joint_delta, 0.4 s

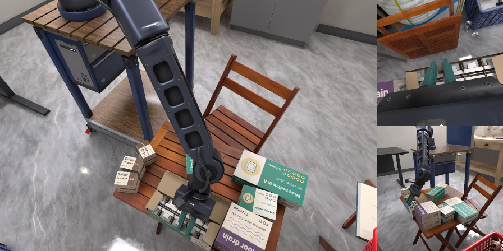R joints -60 77 2 61 -61 41 -70, 706 710 609, 60 -2 -80, -3 -100 0, 17. Camera 850 795 1331, -55 -27 -79, -45 89 0

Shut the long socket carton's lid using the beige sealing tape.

R572487592501563479394483
